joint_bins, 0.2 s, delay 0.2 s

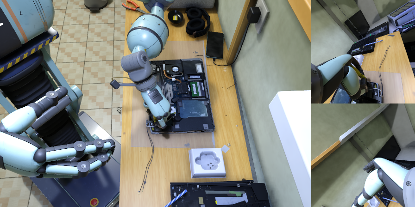R joints 63 36 -30 127 -118 72 -74, 506 -37 492, 7 94 -32, 99 -10 -8, 96, tips 15 -12 123, 21 106 124, 4 106 125, -13 107 122. L joints 31 59 -57 134 21 -74 60, 438 211 76, 5 3 -100, -99 15 -5, 0, tips 17 -35 107, 20 -55 108, 7 -45 63, -10 -43 56. Torso joints 488. Camera 707 -103 814, -36 41 -84, 74 67 1

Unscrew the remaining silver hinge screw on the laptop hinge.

128 128 128 128 128 128 128 255 128 128 128 128 128 128 128 128 128 128 128 128 128 128 128 128 128 129 127 1 128 128 128 128 128 128 128 128 128 128 128 128 128
